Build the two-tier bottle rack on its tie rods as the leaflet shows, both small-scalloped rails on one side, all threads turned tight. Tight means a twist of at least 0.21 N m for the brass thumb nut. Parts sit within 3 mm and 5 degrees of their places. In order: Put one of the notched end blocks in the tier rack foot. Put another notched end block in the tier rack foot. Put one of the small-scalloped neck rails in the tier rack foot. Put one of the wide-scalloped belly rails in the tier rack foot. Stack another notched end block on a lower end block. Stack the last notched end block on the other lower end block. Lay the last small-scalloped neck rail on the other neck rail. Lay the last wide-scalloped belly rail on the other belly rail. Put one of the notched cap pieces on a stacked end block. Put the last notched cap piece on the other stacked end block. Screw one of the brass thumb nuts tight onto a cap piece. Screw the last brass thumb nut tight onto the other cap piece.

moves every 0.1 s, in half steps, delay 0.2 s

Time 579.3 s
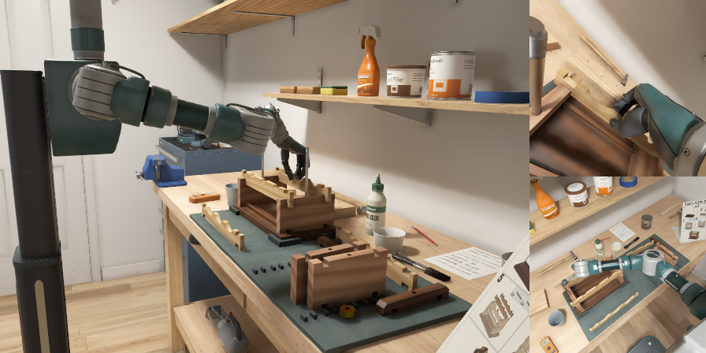C512 R524575603504600493587500548007t515536624i521558625m504557625r488552622l472554609e490527511

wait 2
Rt501509497i500494498m500495498
R497502500t500503499i500498499m500499499
Rt500499500i500501500m500501500r500501500l500501500
R497500500t500499500i500502500m500502500r500502500l500502500
R497490500t500499500i500502500m500502500r500503500l500503500
R497476500t500498500i500503500m500503500r500503500l500503500
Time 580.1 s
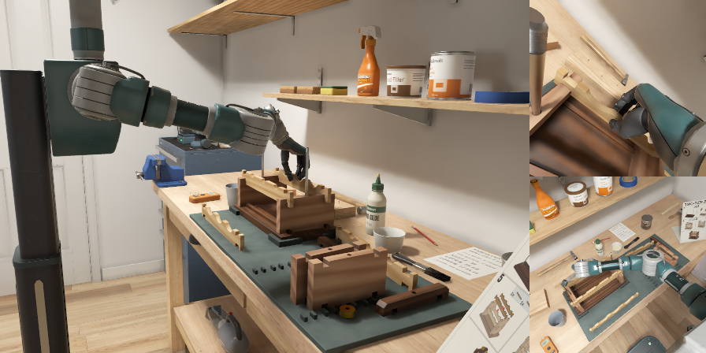C512 R524576603504600493587500548010t515534624i521559625m504558625r488552621l472555609e490527511

R498450496500502500500t500494500i500506500m500507500r500509500l500507500
R504428488498506499500t500492500i500507500m500508500r500512500l500510500
R514414473496512499500t500494500m500506500r500510500l500509500e512454491
R522414453493516502500r500507500l500508500e515446484
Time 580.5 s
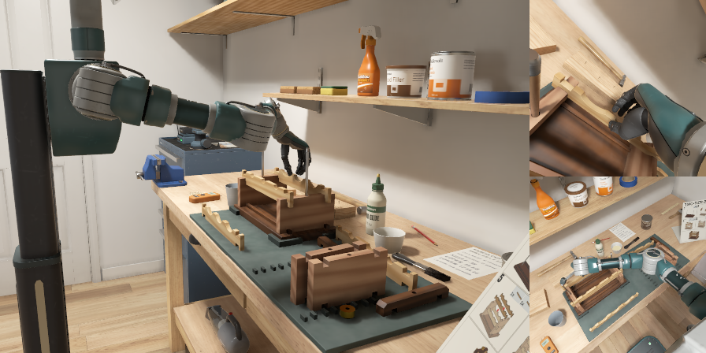C512 R524569602504600493588500548020t515530624i521564625m504564625r488560621l472561609e491525510

R531424435490524503500
R537440420489530504500
R538458410488532506500
R537470404486532504500
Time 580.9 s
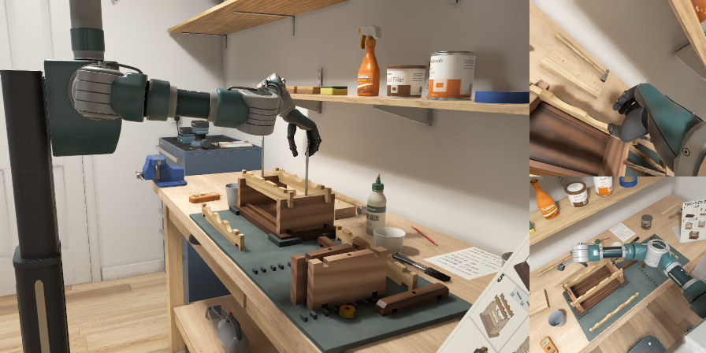C512 R530552591502599487594503534028t515525624i521568625m504568625r488569621l472571609e494515507

R535480400486534504500
R534486399487534507500e508482458
R532494398488532509500
R529498395489532507500
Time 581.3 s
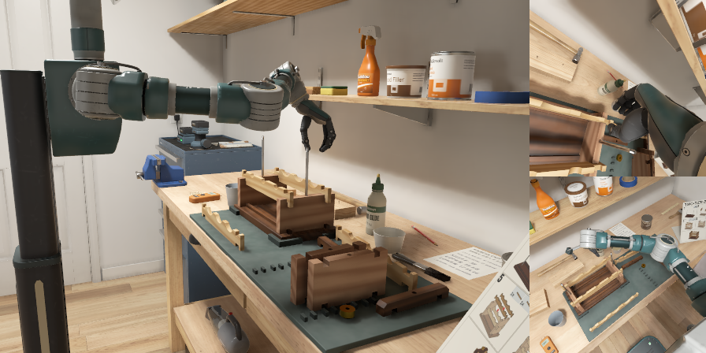C512 R538546570494598479599509510028t515525624i521568625m504568625r488569621l472571609e496511498

R526504396489532507500
R523508396488534509500
R520512394490534510500e500490449
R517514394490532510500e499472446
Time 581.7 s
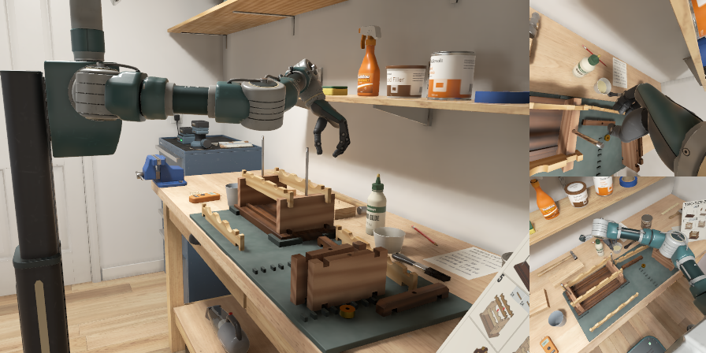C512 R544546547482595475598514486028t515525624i521568625m504568625r488569621l472571609e497510488

R516516393491532511500e498462445
R513520393491532511500
R511520392493534509500
R507524394494534511500
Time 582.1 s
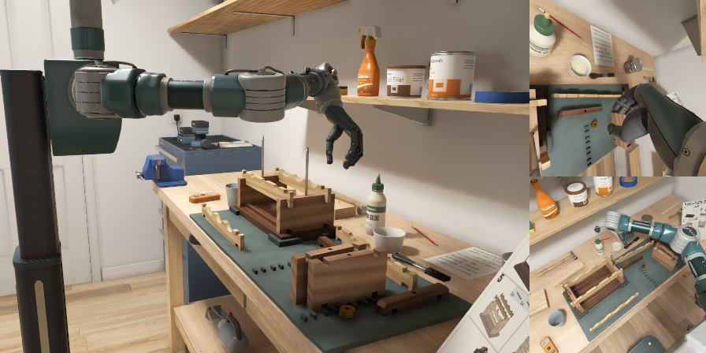C512 R548550524469591474590520461028t515525624i521568625m504568625r488569621l472571609e497506476

R506526393493532512500
R503530393493532512500e492480458
R500530393496532512500
R497530394497534510500
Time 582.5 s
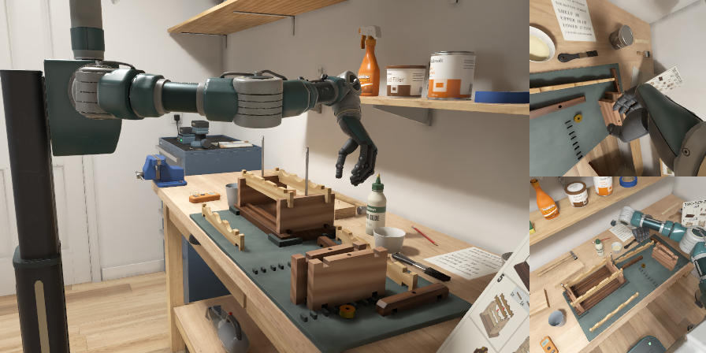C512 R549555501455587479576525440028t515525624i521568625m504568625r488569621l472571609e495508466

R492538394497532513500
R492538394497530513500
R488540399497526510500
R483542408498520506500
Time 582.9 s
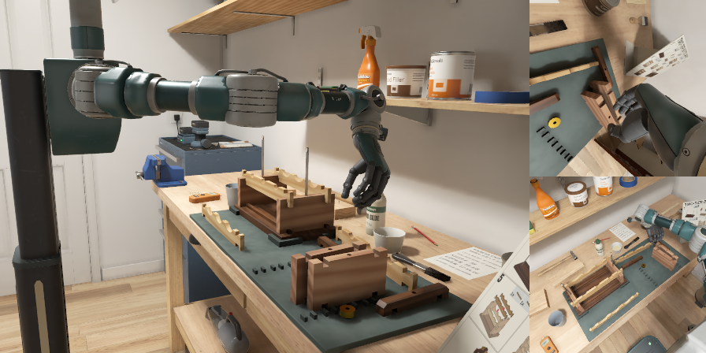C512 R548562479444582490557529423028t515525624i521568625m504568625r488569621l472571609e492507457

R484540426499512504500
R486536446499506502500
R489530471e496506489
R493520489
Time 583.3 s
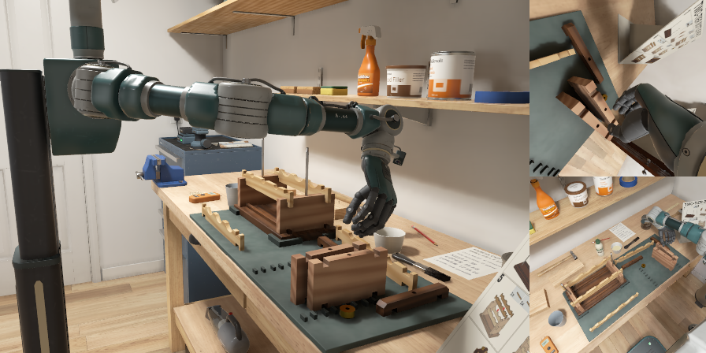C512 R545571461439579497545531416028t515525624i521568625m504568625r488569621l472571609e488511449

R498508499
hold
R496498502
hold
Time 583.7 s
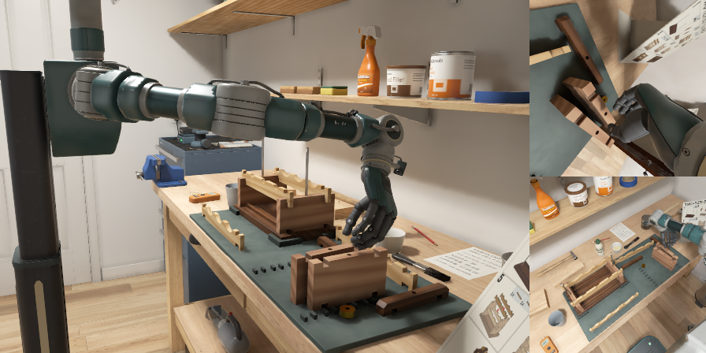C512 R545575458439579496545531416028t515525624i521568625m504568625r488569621l472571609e488512447

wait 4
R496504499
R496508499499500502500
R497510498
R497508500499500502500
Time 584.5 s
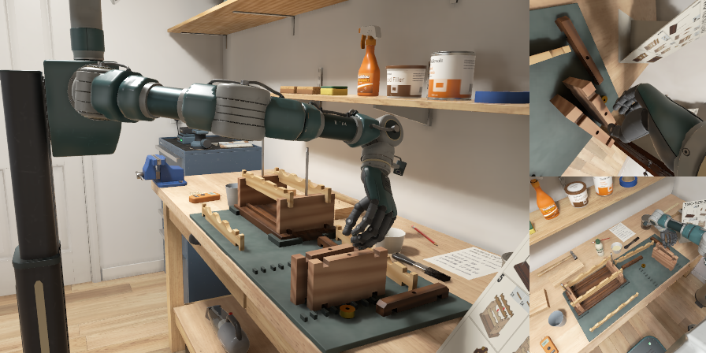C512 R545575458439579496545531416028t515525624i521568625m504568625r488569621l472571609e487512447

R496508502
R496508502
R497508500
R497510500
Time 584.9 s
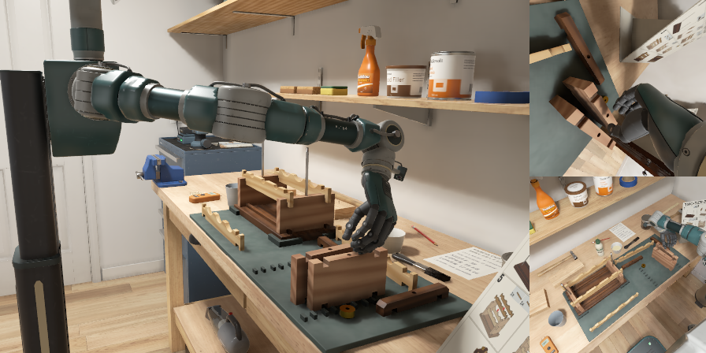C512 R545578458438578496544531416028t515525624i521568625m504568625r488569621l472571609e488513448

R496510502
R496510502
R496508502
R497508500
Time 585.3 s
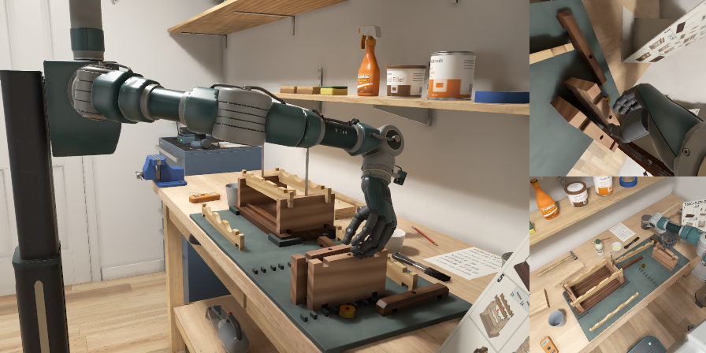C512 R545580457438578496544531416028t515525624i521568625m504568625r488569621l472571609e488514448

R497508500
R496508502
R496508502
R496510502
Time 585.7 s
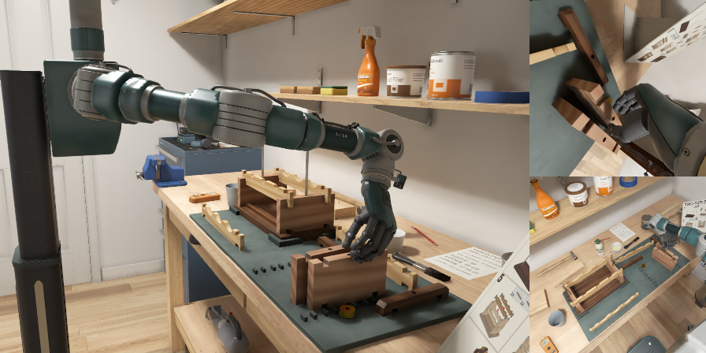C512 R545582457438578496544531416028t515525624i521568625m504568625r488569621l472571609e488515449

R496510499
R496510499
R497508500500502500500
R498508503
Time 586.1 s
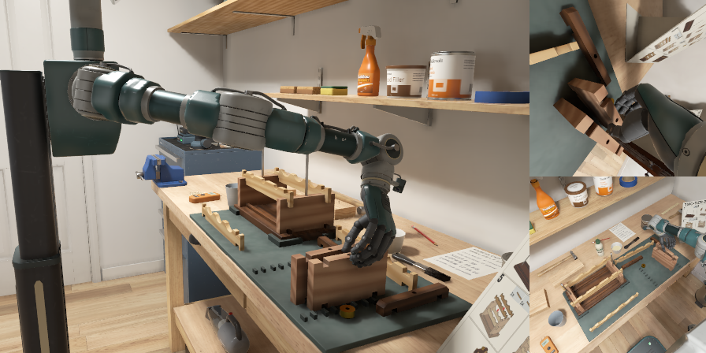C512 R545585458438578496544531416028t515525624i521568625m504568625r488569621l472571609e488516449

R498508503500500500500
R496510502
R494510501
R496508499
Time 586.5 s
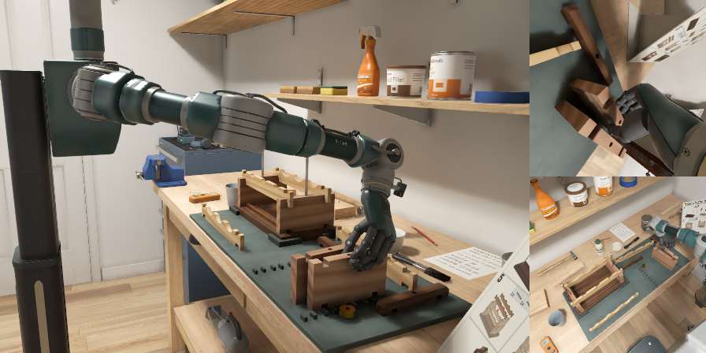C512 R545587458438578496544531415028t515525624i521568625m504568625r488569621l472571609e488517450

R497508500
R496508502
R496508502
R497508500
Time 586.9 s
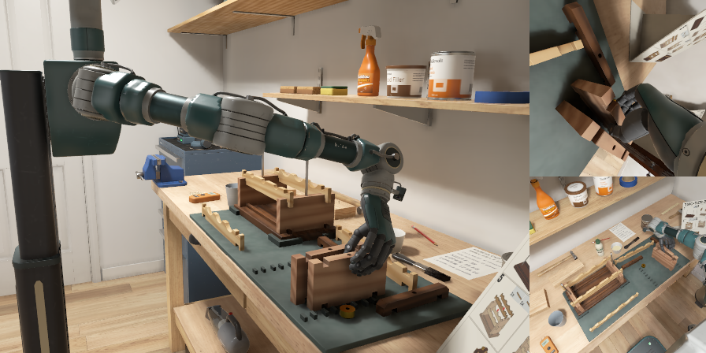C512 R545589457438578496544531416028t515525624i521568625m504568625r488569621l472571609e489518451

hold
hold
R496498502
hold
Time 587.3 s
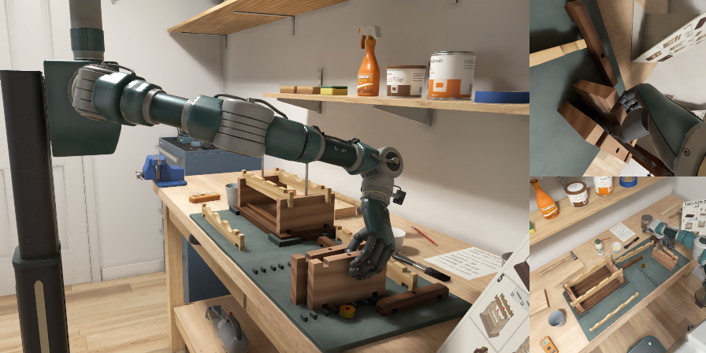C512 R545591457438578496544531416028t515525624i521568625m504568625r488569621l472571609e489519451

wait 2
Rt500506500i500495500m500495500r500495500l500495500
hold
Rt500506500i500495500m500495500r500495500l500495500
Rt500499500i500500499m500495500r500495500l500495500
Rm500495500r500495500l500495500
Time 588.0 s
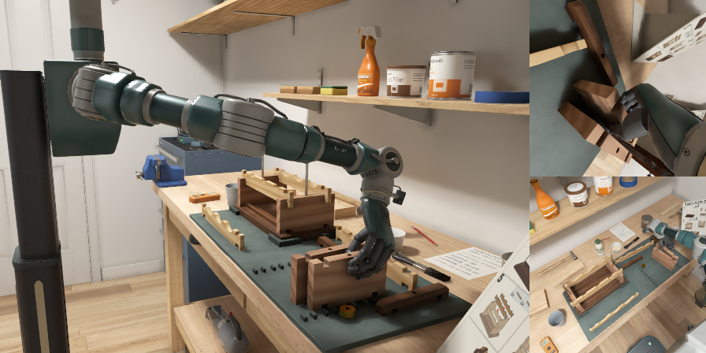C512 R545591458438578496544531416022t515528625i521565626m504564625r488564621l472566609e489519451

Rt500503499i500498499m500499499r500495500l500495500
Rt501515496i500493499m500499498
Rt502524493i499489498m500496498
Rt503529489i499485495m500493497
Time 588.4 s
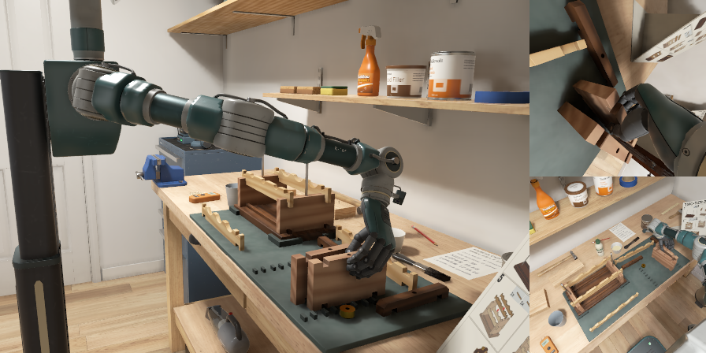C512 R545591457438578496544531416021t515527625i521565625m504561625r488558622l472560609e489519451

Rt502527490i499484495m501492497r500496498
R496498502497500498500
R497494500491500495500
R496488499485500493500
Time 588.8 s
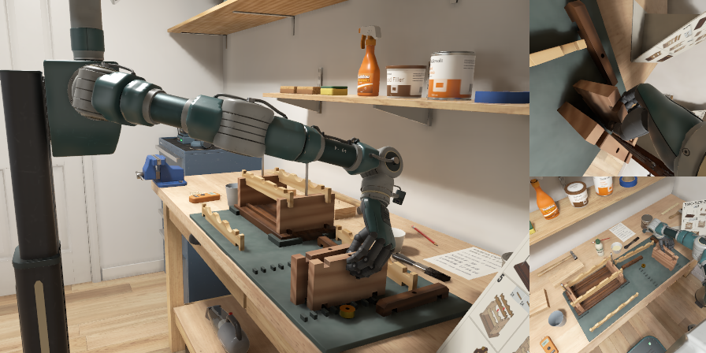C512 R545591457438578496544530415017t515531624i521565625m504562625r487558621l472559609e489519451

R497482500483500492500
R497476500483500492500
R497470498485502493500
R496466499489502494500
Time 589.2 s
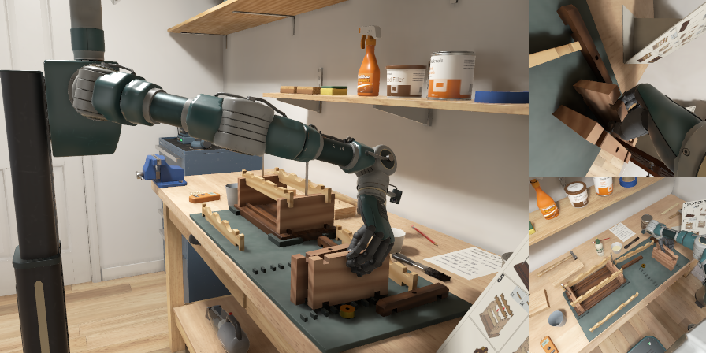C512 R545589457442580487545519413017t516531624i521565626m504562625r487558621l472559609e489518451

R497466500
R498454503500498500500e502476497
R495434506
R491412518500492500500
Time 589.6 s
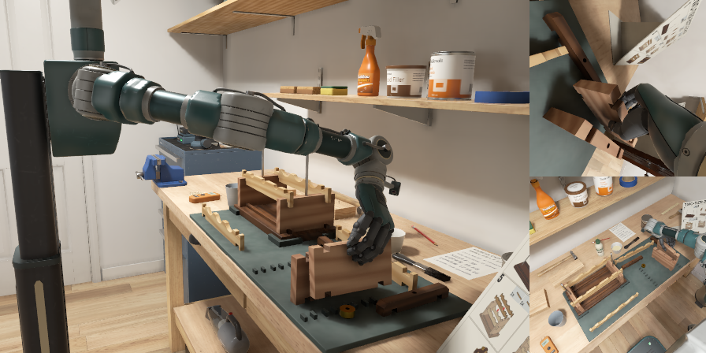C512 R545583456445581483546512412017t516531624i521565626m504562625r487558621l472559609e488516450

R484400533500482500500
R479400552500474500500t501525491i500483494r501497499
R476410565499468502500
R475424574499462502500e503424512
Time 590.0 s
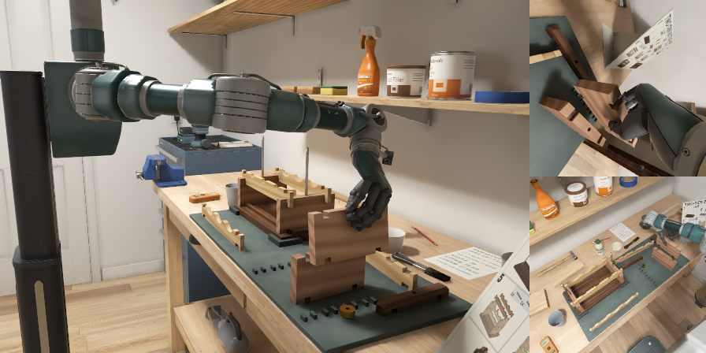C512 R544564461447582478554513416017t516531624i521565626m504562625r487558621l472559609e488509446

R472436577499460502500e500412516
R472442575500462500500e501424521
R472452575500462500500e501444524
R472456575500460500500e500452523
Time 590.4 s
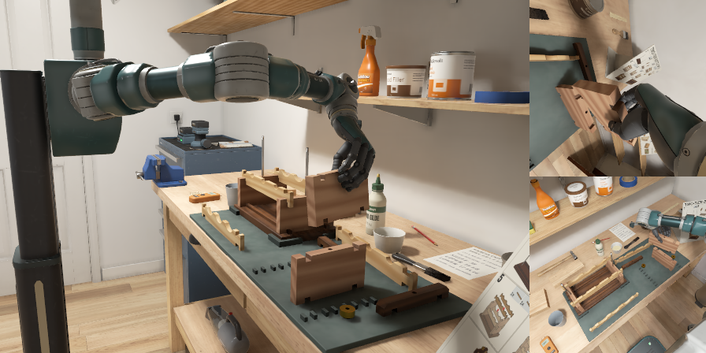C512 R539549476454581464574512434017t516531624i522564625m505562625r488558621l472559609e488495448

R471460576500460500500e500456526
R472462575500462500500e500462526
R472464575500462500500e500470523
R472468575502462501500e501478524
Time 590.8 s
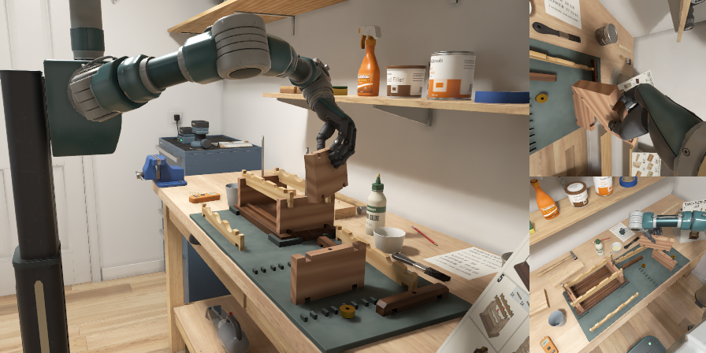C512 R535541491467581452590512458017t516531624i522564625m505562625r488558621l472559609e487484452

R472470575502460501500e503482525
R470470573500460500500e503482525
R470472573500460500500e503482528
R470474573500462500500e503484528
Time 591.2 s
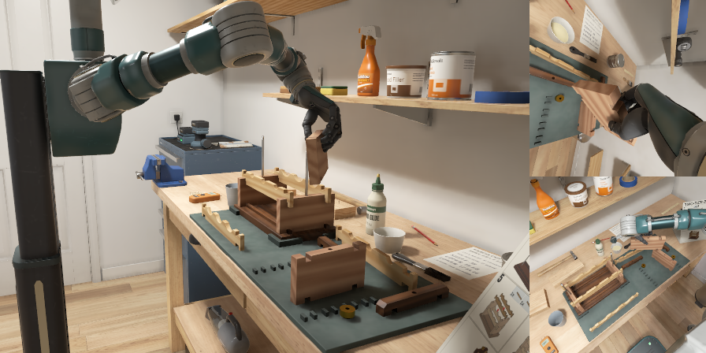C512 R530534506481581445598513486017t516531624i522564625m505562625r488558621l472559609e488478458

R472476572500462500500e501482528
R472478572500462500500
R472478572500460500500
R472480572500460500500
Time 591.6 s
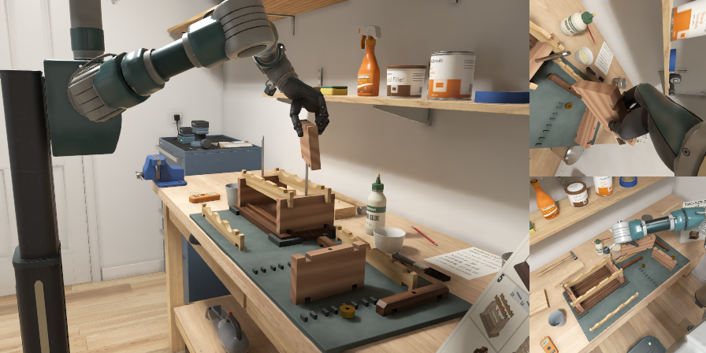C512 R526529521497581441598513514017t516531624i522564625m505562625r488558621l472559609e488474464

R470480571501460498500
R470482571501462498500
R472482572500462500500e501488528
R472484572500460500500
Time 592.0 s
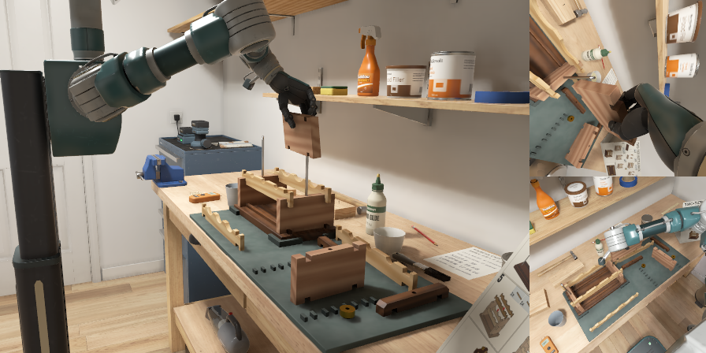C512 R521526537515581443590513542017t516531624i522564625m505562625r488558621l472559609e489471470

R470484571500460500500
R471486569500462500500
R471486569500462500500t500525491i499483494
R473486570500460500500
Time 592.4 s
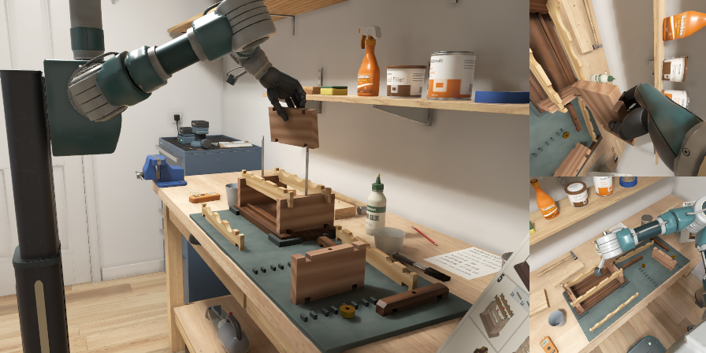C512 R516523552530581450574513566017t516531624i522564625m505562625r488558621l472559609e489469477

R473486570502460501500
R471488569502460501500
R472490567501462498500
R472490567501462498500
